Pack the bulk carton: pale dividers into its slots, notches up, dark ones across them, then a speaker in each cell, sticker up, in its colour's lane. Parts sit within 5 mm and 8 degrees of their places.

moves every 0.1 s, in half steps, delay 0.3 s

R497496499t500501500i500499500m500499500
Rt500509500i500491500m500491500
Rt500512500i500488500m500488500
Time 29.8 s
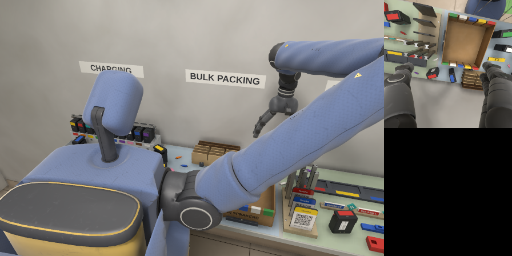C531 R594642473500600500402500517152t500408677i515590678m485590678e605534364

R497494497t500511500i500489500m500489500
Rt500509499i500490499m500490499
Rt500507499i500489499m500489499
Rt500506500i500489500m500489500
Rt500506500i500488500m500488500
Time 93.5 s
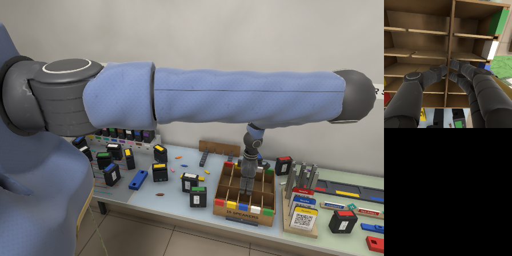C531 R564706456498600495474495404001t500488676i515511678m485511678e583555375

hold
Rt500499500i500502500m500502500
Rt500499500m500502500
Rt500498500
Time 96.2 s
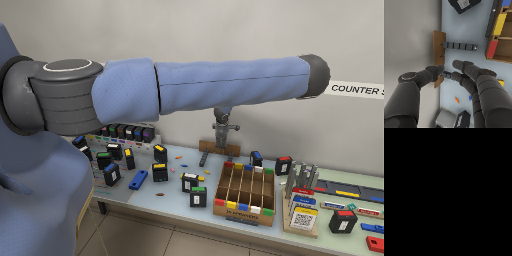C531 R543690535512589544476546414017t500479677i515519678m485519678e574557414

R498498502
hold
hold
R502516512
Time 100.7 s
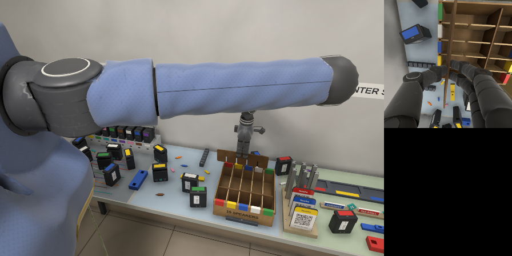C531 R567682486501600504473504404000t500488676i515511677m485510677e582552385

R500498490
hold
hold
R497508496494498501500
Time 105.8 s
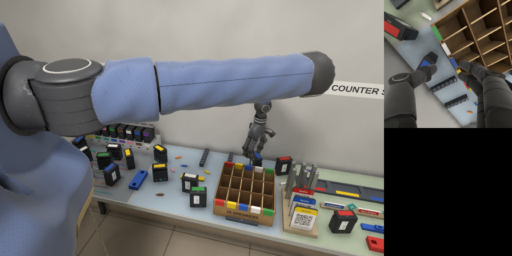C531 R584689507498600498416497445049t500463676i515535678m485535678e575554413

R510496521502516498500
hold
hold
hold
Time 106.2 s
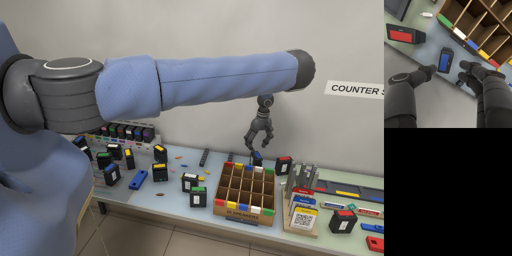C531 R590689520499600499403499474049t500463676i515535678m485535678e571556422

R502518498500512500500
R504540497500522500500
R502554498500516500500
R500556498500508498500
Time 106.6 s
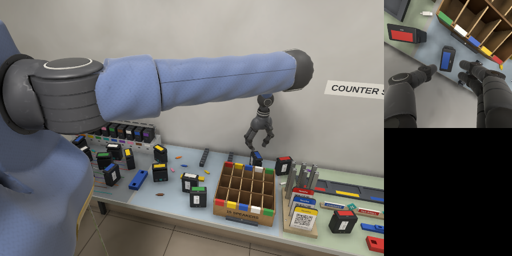C531 R590690520500600500403500476049t500463676i515535678m485535678e570557423

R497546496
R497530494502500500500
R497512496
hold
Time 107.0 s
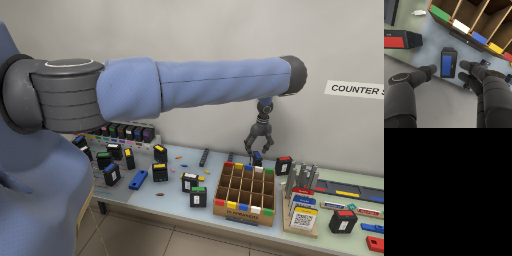C531 R591702520500600499401500487049t500463676i515535678m485536678e568563426

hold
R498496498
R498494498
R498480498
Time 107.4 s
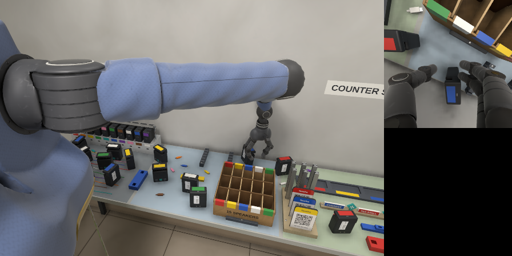C531 R591705519500600500401500486050t500463676i515535678m485536678e568564426

R498462498
R497442496e504480499
R497432496e504470497
R497438496e502478500
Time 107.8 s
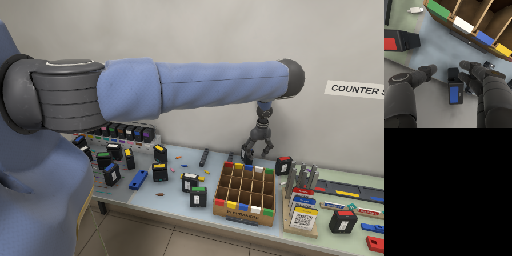C531 R591704520500600500401500486050t500463676i515535678m485536678e568563426

R498454498e499492506
R500476498
hold
R498496498
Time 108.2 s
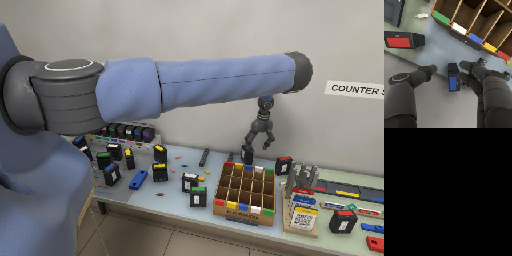C531 R591690519500600501401500486050t500463676i515535678m485536678e571556422

hold
hold
hold
hold
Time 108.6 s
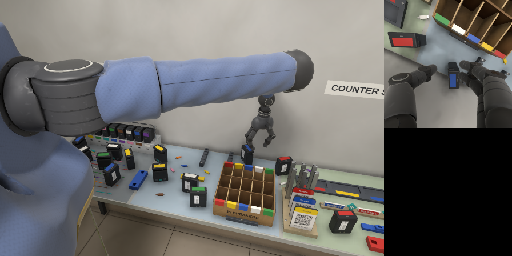C531 R591689520500600500401500486050t500463676i515535678m485536678e571556422

R497494496
hold
hold
hold
R486498515500498500500
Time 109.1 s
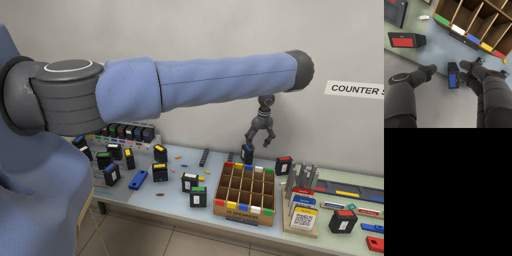C531 R591689519500600500401500486050t500463676i515535678m485536678e571556421

R476498537500494500500
R464498563500488498500
R456504577500486498500
R464528559500488500500
R481550530500494500500
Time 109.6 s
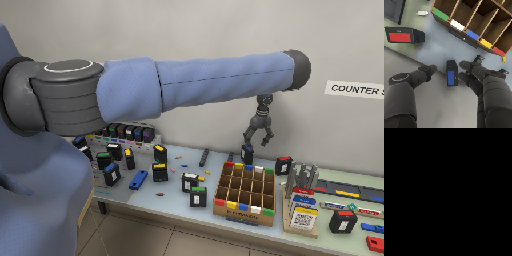C531 R588689525500600500401500483050t500463676i515535678m485536678e567557429

R493556507
R496548499
R499536496e481522520
R497524496e483518521
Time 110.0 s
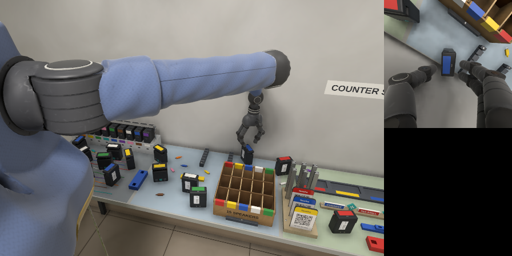C531 R582696536499600499403499476050t500463676i515535678m485536678e561561439

R496510499
hold
hold
hold
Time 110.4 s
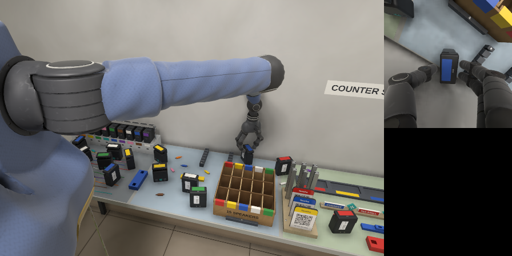C531 R582705536500600499403500476050t500463676i515535678m485536678e559565443

Rt500504500i500495500m500495500
hold
Rt500504500i500495500m500495500
Rt500504500i500495500m500495500
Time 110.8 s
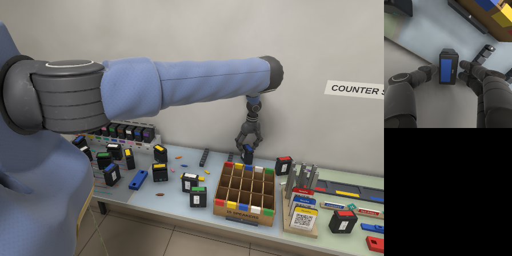C531 R582705536500600500403500476049t500463676i515535678m485536678e559565442

Rt500504500i500495500m500495500
Rt500499500i500499500m500499500
Rt500504499i500497499m500497499
Rt500509498i500494498m500493498
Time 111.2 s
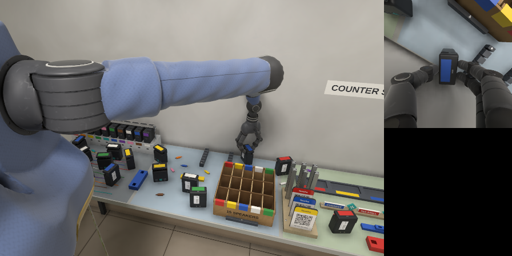C531 R582705536500600500403500476040t500467677i515530678m485530679e559565442

Rt500513496i500491497m500491497
hold
R497484496t500512497i500490498m500490498
R497460496
R496428489500502500500
R493396473500508500500m500490497
R491390447500516500500
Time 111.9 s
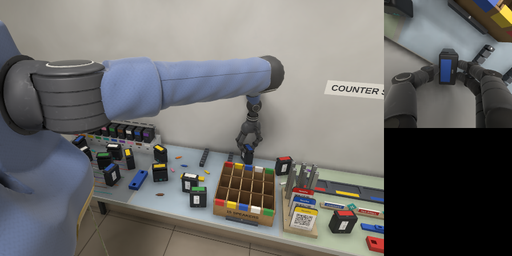C531 R582702536500600500403500476037t500469676i515529678m485529678e560564441

R484402418500524500500
R479426394498530500500e547472398
R477452380498536502500
R474476377498538502500
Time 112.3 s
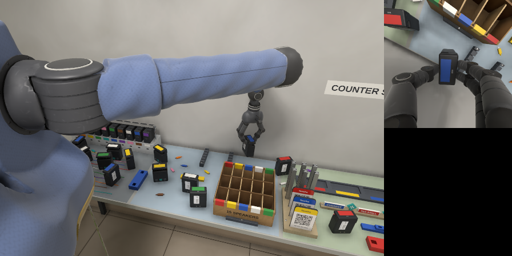C531 R581684528500600501401500485037t500469677i515529678m485529678e567556430

R474490377498538502500
R477496392498534502500
R482496418498526502500
R487496449498514502500
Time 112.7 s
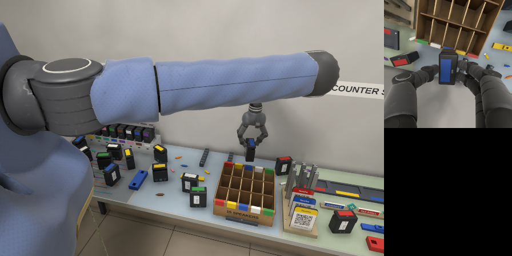C531 R575676503501600501401501511037t500469677i515529678m485529678e578552403

R494498479498506500500
R497498494498502500500
hold
hold
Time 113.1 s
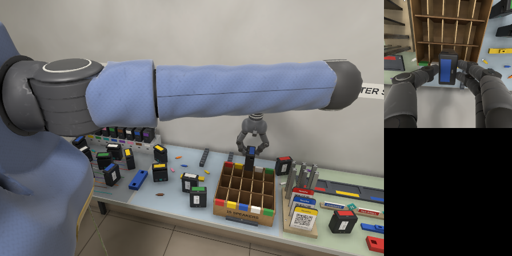C531 R573675488500600501404500527037t500469677i515529678m485529678e581552386

R497516494
R498536490
R499544492
R497546496
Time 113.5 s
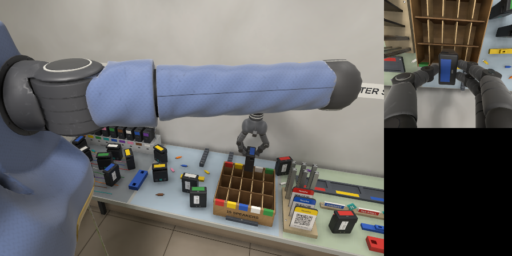C531 R573677488500600500404500527037t500469677i515529678m485529678e581553387

R498554498500500500500e495510529
R497564496e494510534
R496564499
R497558496
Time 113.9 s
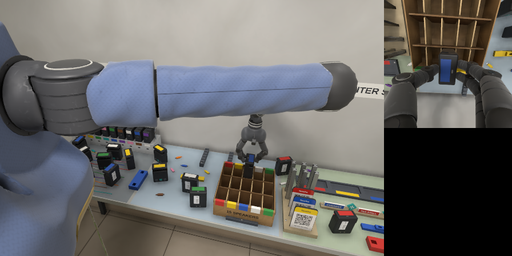C531 R573687487500600500404500527037t500469677i515529678m485529678e581555389

R497542496
R498526498
hold
R498498498
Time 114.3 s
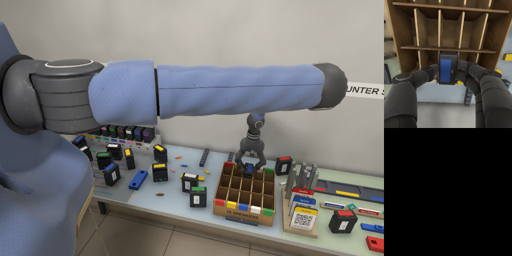C531 R573702487500600499404500527037t500469677i515529678m485529678e580557395

hold
hold
hold
hold
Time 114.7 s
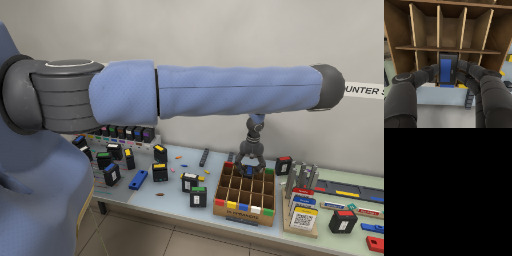C531 R573705487500600500404500527037t500469677i515529678m485529678e579558396

hold
R498496498
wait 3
R498498498t500506498i500495499m500496499
Rt500501500i500499500m500499500
Rt500498500i500502500m500501500
Rt500497500i500503500m500503500
Rt500496500i500504500m500504500
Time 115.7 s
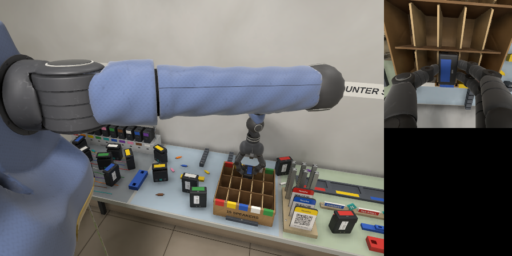C531 R573705487500600500404500527037t500469676i515529678m485529678e579558396

Rt500495500i500505500m500506500
Rt500497500m500504500
hold
hold
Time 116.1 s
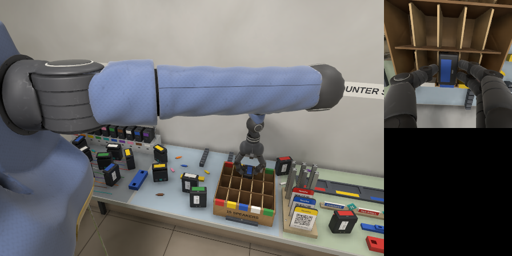C531 R573705487500600500404500527045t500465677i515532679m485532678e579558396

hold
R495482497
R493460497
R471438499500502500500
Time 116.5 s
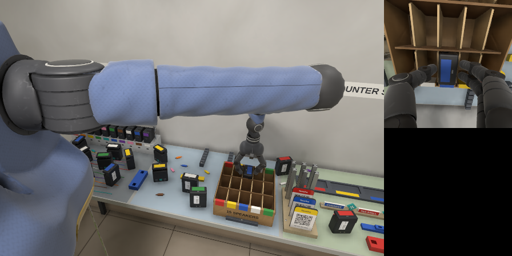C531 R573705487500600500404500527050t500463677i515535679m485536678e579558396

R437424501
R405432504500504500500
R381460504500506500500e495492529
R369484505498506500500
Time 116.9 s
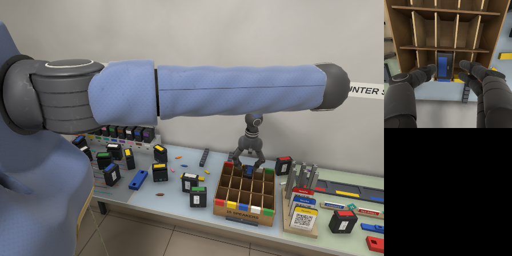C531 R566693488500600500404500528050t500463677i515536679m485536678e580556392

R367494507498504502500
R367498505498504502500
R367498503498506502500e479506569
R366498501500506500500e476504573
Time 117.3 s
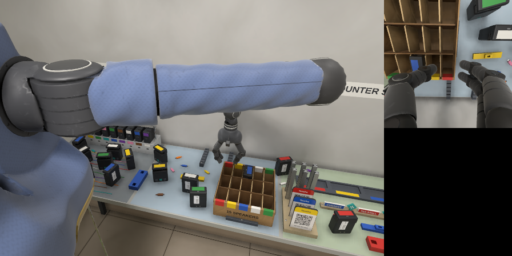C531 R543688489501600500405500532050t500463677i515536679m485536678e579555397

R367496503500506500500e473508576
R367498503498506502500e467510581
R369500505498504502500
R369498505500504502500
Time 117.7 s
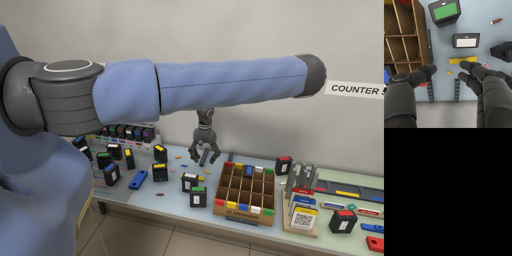C531 R511688491501600500407501536050t500463677i515536679m485536678e573557416

R369496505500506502500
R368498503500506500500e442512595
R368498503500506500500e430512599
R367496503e427518594
